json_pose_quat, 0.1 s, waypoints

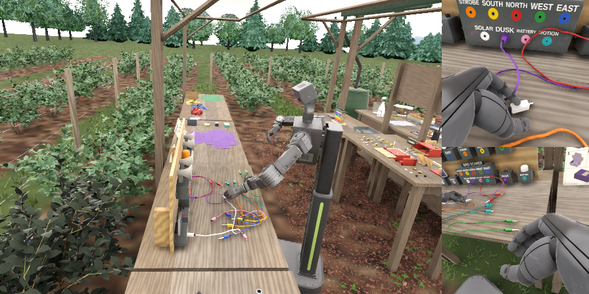R 268 -377 1022, -36 67 -65, 93 33 -17, 21, tips 12 23 105, 18 56 105, 3 57 105, -10 57 102, -23 58 92. L 460 232 831, 47 -48 -74, -70 -71 1, 11, tips 12 -23 105, 13 -57 106, 6 -37 62, -8 -34 55, -18 -33 50. Base. Camera 108 1770 1739, 24 -90 -35, -96 -28 5
{"right": {"position": [0.268, -0.377, 1.022], "rotation": [0.379, -0.553, -0.723, -0.171], "gripper": 0.021, "thumb": [0.012, 0.023, 0.105], "index": [0.018, 0.056, 0.105], "middle": [0.003, 0.057, 0.105], "ring": [-0.010, 0.057, 0.102], "little": [-0.023, 0.058, 0.092]}, "left": {"position": [0.460, 0.232, 0.831], "rotation": [0.141, 0.863, -0.353, 0.332], "gripper": 0.011, "thumb": [0.012, -0.023, 0.105], "index": [0.013, -0.057, 0.106], "middle": [0.006, -0.037, 0.062], "ring": [-0.008, -0.034, 0.055], "little": [-0.018, -0.033, 0.050]}, "base": [0.000, 0.000, 0.000]}

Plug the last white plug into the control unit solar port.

{"right": {"rotation": [0.373, -0.552, -0.726, -0.170], "gripper": 0.020, "thumb": [0.012, 0.022, 0.105]}, "left": {"position": [0.465, 0.236, 0.830], "rotation": [0.141, 0.863, -0.353, 0.333], "thumb": [0.011, -0.022, 0.104], "index": [0.013, -0.056, 0.105], "middle": [0.005, -0.036, 0.062], "ring": [-0.009, -0.034, 0.054], "little": [-0.017, -0.033, 0.049]}, "base": [0.000, 0.000, -0.001]}
